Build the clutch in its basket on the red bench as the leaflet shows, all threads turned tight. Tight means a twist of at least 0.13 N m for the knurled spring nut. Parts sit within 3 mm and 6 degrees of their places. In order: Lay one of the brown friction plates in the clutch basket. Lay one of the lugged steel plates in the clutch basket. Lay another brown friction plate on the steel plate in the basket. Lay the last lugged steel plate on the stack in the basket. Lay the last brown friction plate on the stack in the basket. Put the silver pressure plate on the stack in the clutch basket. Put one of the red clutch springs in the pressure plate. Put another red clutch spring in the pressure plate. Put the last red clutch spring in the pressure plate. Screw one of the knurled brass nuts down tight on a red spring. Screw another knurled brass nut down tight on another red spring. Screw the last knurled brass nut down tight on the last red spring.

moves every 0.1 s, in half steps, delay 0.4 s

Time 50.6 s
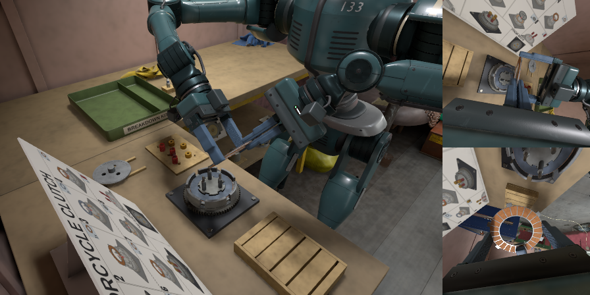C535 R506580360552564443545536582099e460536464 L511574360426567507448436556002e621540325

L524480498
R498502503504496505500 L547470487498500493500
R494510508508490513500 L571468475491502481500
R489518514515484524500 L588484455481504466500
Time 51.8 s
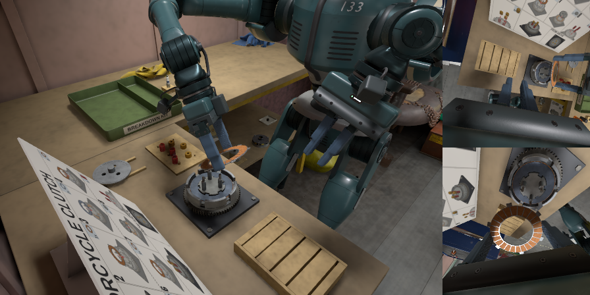C535 R500589368532591474508524597099e466525452 L544572342466594490432483571018e634531328

R491558508509490514500
R498548503
R500538500
R501526498
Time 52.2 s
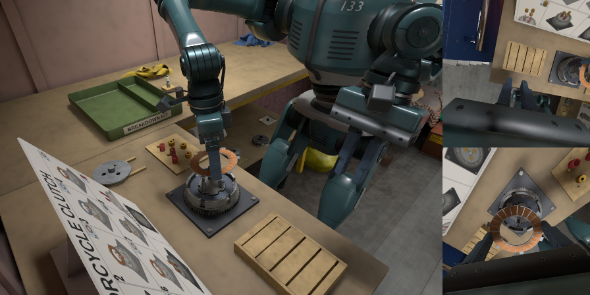C535 R495599374504600498482503598099e473522443 L551574336481597482432500573018e633531328

hold
hold
hold
hold
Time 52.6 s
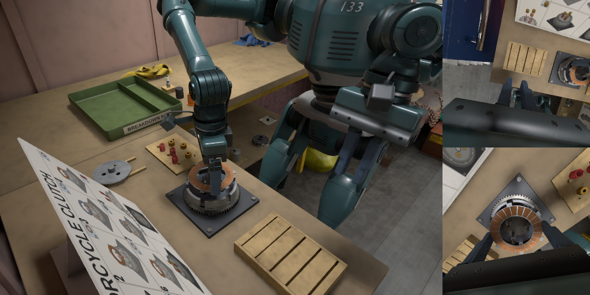C535 R494608374500600500480500598099e473526441 L551574336481597482432500573018e633530328

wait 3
R499504502
R499508502500498500500
R499510502
R500506500
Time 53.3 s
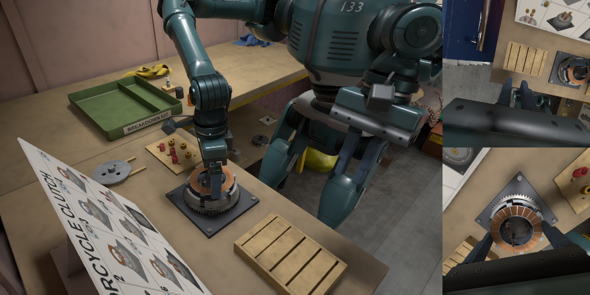C535 R494609374500600500480500598099e473527441 L551574336481597482432500573018e633531328

R500504500
R500502500500500500511
hold
hold
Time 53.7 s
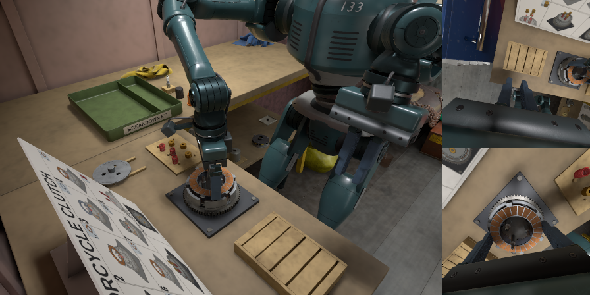C535 R494611374500600500479500598099e473528441 L551574336481597482432500573018e633531328

hold
hold
hold
hold
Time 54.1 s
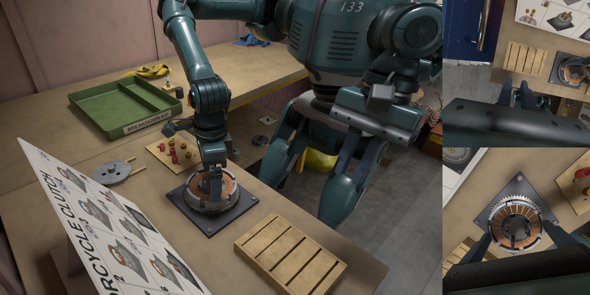C535 R494611374500600500479500598110e473528441 L551574336481597482432500573018e633531328

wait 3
R500486500500498500500
R500470500500496500500
R496448502
R485436504500496500500e497460518
R452446514500496500500
R417466528500496500500
R395484534500496500500
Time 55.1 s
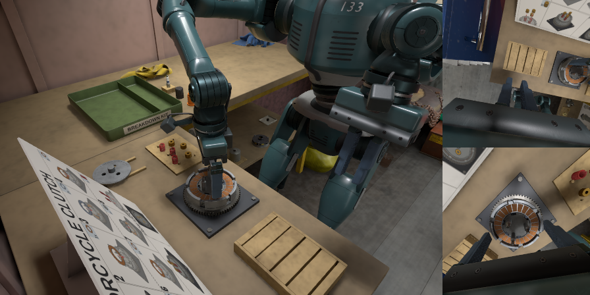C535 R494607374500600500477500597110e473526441 L551574336481597482432500573018e633531328

R388494534
R388500537502496501500
R388500537503496500500
R388500537502496501500
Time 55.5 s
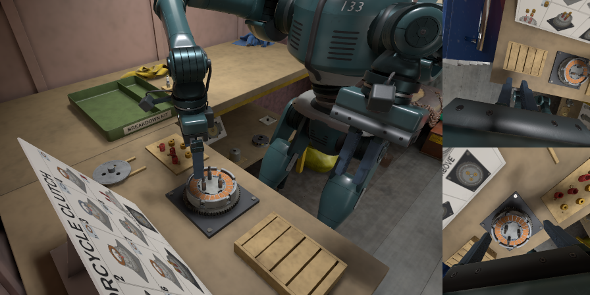C535 R479597379500600499474501597110e468521451 L551574336481597482432500573018e633530328

R389500535500496500500
R389500535500496500500
R391502533502496501500
R399516532502496501500
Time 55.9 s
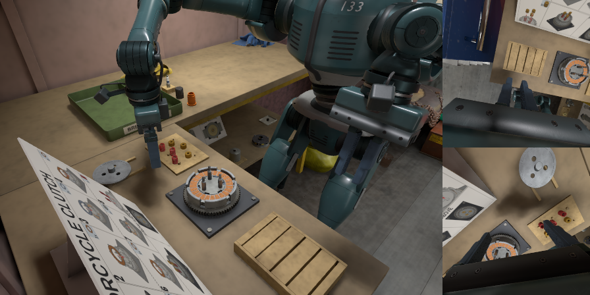C535 R454596387500600500471500596110e463524460 L551574336481597482432500573018e633530328

R415534527500496500500
R448548516499496502500
R481552506500496503500
R498544499e504514491
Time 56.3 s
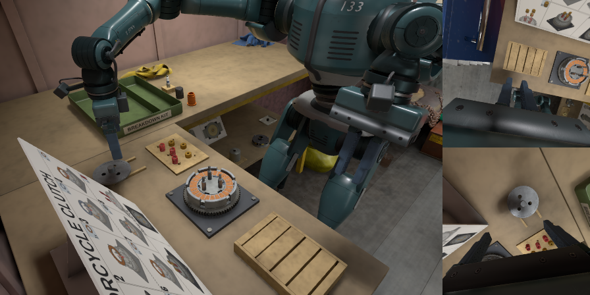C535 R434597393501600500469500595110e462528462 L551574336481597482432500573018e633530328

R501532498
R500516497
R500506500
hold
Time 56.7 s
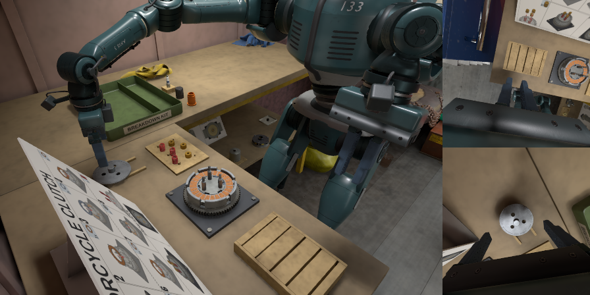C535 R424608397500600500466500594110e462536459 L551574336481597482432500573018e633531328

hold
hold
hold
R504520501
R506538502500504500500
